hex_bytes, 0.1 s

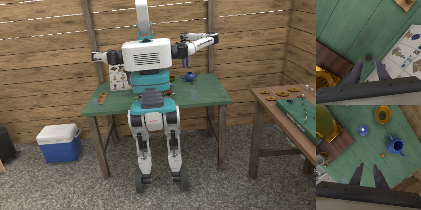R 185 661 2067, 0 100 0, 74 0 68, 35. L -330 804 2097, 0 100 0, -71 0 71, 44. Base. Camera 1619, -4 45 89, 100 10 0

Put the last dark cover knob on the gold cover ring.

800800800800800800BAD7FE7FC879800800800A77800800800
